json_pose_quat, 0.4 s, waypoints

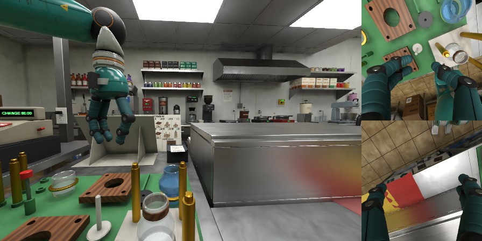R 377 -321 359, -1 0 -100, 0 100 0, 126, tips 0 -75 146, 12 74 147, -12 74 147. L 401 269 228, 0 1 -100, -6 -100 -1, 34, tips 0 26 145, 12 -25 147, -12 -25 147. Base. Head 19 4. Camera 194 30 283, 94 33 -7, 33 -95 0
{"right": {"position": [0.377, -0.321, 0.359], "rotation": [0.003, 0.000, -1.000, -0.002], "gripper": 0.126, "thumb": [0.000, -0.075, 0.146], "index": [0.012, 0.074, 0.147], "middle": [-0.012, 0.074, 0.147]}, "left": {"position": [0.401, 0.269, 0.228], "rotation": [0.003, -1.000, 0.031, 0.000], "gripper": 0.034, "thumb": [0.000, 0.026, 0.145], "index": [0.012, -0.025, 0.147], "middle": [-0.012, -0.025, 0.147]}, "base": [0.000, 0.000, 0.000], "head": [0.333, 0.065]}

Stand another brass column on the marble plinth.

{"right": {"position": [0.377, -0.321, 0.360], "rotation": [0.002, 0.000, -1.000, -0.002]}, "left": {"position": [0.401, 0.420, 0.223], "rotation": [0.003, -0.999, -0.054, -0.001]}}
